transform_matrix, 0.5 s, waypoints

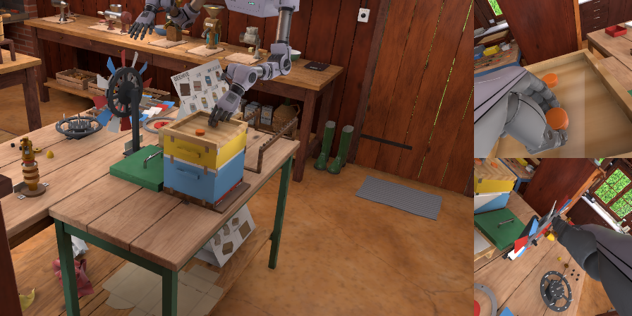R 430 -299 448, 9 5 -99, 87 48 10, 28, tips 55 104 74, 30 140 101, 5 154 102, -20 145 97, -44 122 85. L 594 361 283, 19 -30 -94, -90 -42 -4, 32, tips 15 -22 124, 22 -70 126, 5 -69 125, -12 -43 55, -28 -40 51. Base. Camera 1746 1503 962, -67 -59 -46, -69 72 8
right matrix: -0.481 0.872 0.089 0.430 0.876 0.479 0.046 -0.299 -0.002 0.100 -0.995 0.448; gripper: 0.028; thumb: 0.055 0.104 0.074; index: 0.030 0.140 0.101; middle: 0.005 0.154 0.102; ring: -0.020 0.145 0.097; little: -0.044 0.122 0.085
left matrix: 0.383 -0.905 0.185 0.594 -0.856 -0.423 -0.296 0.361 0.347 -0.045 -0.937 0.283; gripper: 0.032; thumb: 0.015 -0.022 0.124; index: 0.022 -0.070 0.126; middle: 0.005 -0.069 0.125; ring: -0.012 -0.043 0.055; little: -0.028 -0.040 0.051
base: 0.000 0.000 0.000

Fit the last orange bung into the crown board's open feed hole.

right matrix: -0.485 0.870 0.086 0.430 0.875 0.483 0.042 -0.300 -0.005 0.096 -0.995 0.448; index: 0.030 0.143 0.097; middle: 0.005 0.153 0.102
left matrix: 0.384 -0.905 0.184 0.594 -0.856 -0.423 -0.297 0.361 0.347 -0.043 -0.937 0.287; gripper: 0.042; thumb: 0.015 -0.019 0.124; index: 0.023 -0.074 0.126; middle: 0.005 -0.077 0.126; ring: -0.012 -0.042 0.060; little: -0.028 -0.039 0.055
